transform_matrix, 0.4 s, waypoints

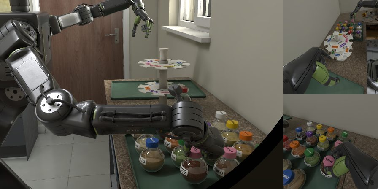R 531 -450 108, -11 56 -82, 98 17 -1, 21, tips 15 21 124, 16 69 125, 6 44 70, -10 40 62, -21 39 56. L 513 377 340, -26 -21 -94, -64 77 0, 48, tips 15 -4 124, 15 -89 126, 7 -43 74, -10 -40 66, -22 -39 59. Base. Camera 264 -1141 489, 16 94 -29, 99 -17 0
right matrix: -0.134 0.985 -0.110 0.531 0.810 0.173 0.561 -0.450 0.572 -0.014 -0.820 0.108; gripper: 0.021; thumb: 0.015 0.021 0.124; index: 0.016 0.069 0.125; middle: 0.006 0.044 0.070; ring: -0.010 0.040 0.062; little: -0.021 0.039 0.056
left matrix: -0.726 -0.636 -0.261 0.513 -0.598 0.772 -0.215 0.377 0.338 0.000 -0.941 0.340; gripper: 0.048; thumb: 0.015 -0.004 0.124; index: 0.015 -0.089 0.126; middle: 0.007 -0.043 0.074; ring: -0.010 -0.040 0.066; little: -0.022 -0.039 0.059
base: 0.000 0.000 0.000

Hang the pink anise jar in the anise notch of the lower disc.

right matrix: -0.138 0.984 -0.109 0.534 0.808 0.176 0.562 -0.428 0.572 -0.010 -0.820 0.182; gripper: 0.007; thumb: 0.017 0.040 0.120; index: 0.018 0.050 0.120; middle: 0.006 0.044 0.066; ring: -0.010 0.041 0.058; little: -0.021 0.041 0.054
left gripper: 0.047; thumb: 0.016 -0.003 0.124; index: 0.015 -0.090 0.125; little: -0.021 -0.039 0.059
